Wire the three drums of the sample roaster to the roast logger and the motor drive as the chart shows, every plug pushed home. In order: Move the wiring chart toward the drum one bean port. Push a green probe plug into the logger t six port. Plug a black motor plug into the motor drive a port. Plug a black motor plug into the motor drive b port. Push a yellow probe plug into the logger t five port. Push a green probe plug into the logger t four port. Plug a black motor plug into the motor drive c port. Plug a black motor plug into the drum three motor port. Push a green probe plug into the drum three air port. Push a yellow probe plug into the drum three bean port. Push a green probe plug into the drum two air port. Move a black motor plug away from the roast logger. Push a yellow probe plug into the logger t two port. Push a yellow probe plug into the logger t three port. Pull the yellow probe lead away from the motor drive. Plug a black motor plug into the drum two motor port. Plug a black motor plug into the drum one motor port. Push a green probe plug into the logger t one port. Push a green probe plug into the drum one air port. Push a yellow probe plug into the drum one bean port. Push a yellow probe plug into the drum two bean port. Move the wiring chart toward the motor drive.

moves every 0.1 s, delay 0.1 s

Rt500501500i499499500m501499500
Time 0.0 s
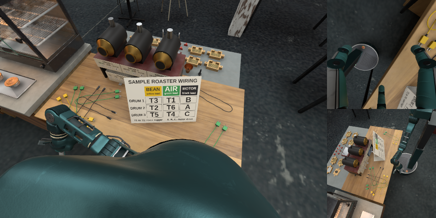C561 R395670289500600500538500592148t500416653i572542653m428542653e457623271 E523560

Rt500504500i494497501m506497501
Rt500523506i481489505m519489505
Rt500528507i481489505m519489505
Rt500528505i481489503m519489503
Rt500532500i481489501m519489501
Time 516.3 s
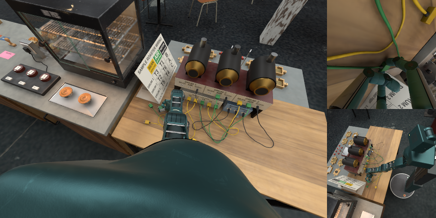C561 R499709367443577529432436535031t500530606i518510651m482510651e512621299 E519560

R500495500
R501492499500501500500
R501490498501502500500
R502489496501504500500
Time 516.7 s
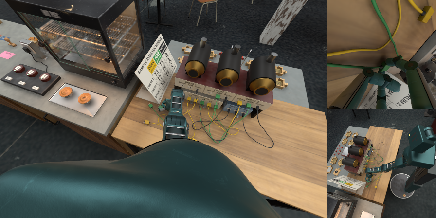C561 R499705366444577531432436536031t500530606i518510651m482510651e512625295 E519560

R504488493500506500500
R507487490500510501500
R509487489500514501500
R513486489500519501500
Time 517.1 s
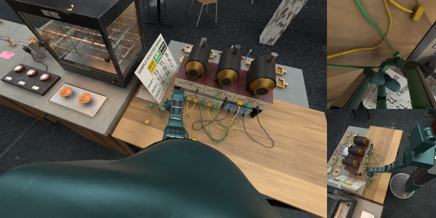C561 R502700363450577540439436547031t500530606i518510650m482510651e511632285 E519560

R516485491500524500500
R518488496500528500500
R519493501500530500500
R520496504500530501500
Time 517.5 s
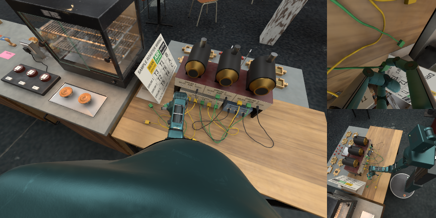C561 R511695362470577557463436567031t500530606i518510650m482510651e511636277 E519560

R519498506500530500500
R519499508500531500500
R519500508500531500500
R520500509500530500500
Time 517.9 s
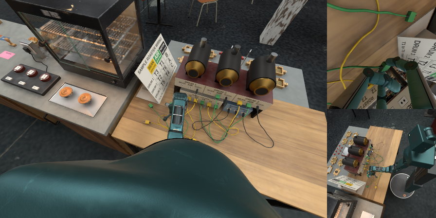C561 R520695365497577564496436577031t500530606i518510650m482510651e511636276 E519560

R519502510499529500500
R518505511499526500500
R517508512499522500500
R513509511499515500500
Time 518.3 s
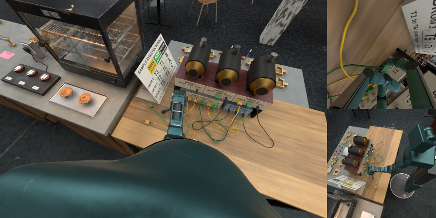C561 R528698370519578560523437574031t500530606i518510650m482510651e511633283 E519560

R509508509500508500500
R506505507
R504502507
R502500505
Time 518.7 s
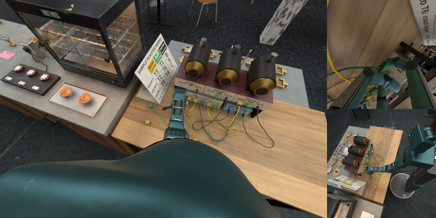C561 R530700373522578559526437573031t500530606i518510650m482510651e512630288 E519560

R501500503
hold
hold
hold
